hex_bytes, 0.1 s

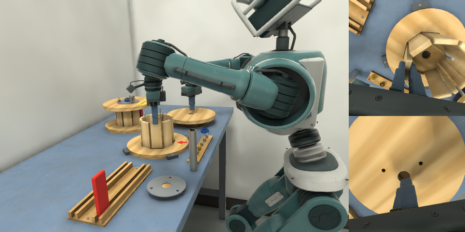R 79 344 1332, 0 100 0, 73 0 69, 0. L -87 290 953, 0 100 0, -2 0 100, 9. Base. Camera 424, -1 28 96, 100 5 0

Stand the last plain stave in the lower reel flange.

800800800800800800FFF802804833800800800FFF800800800
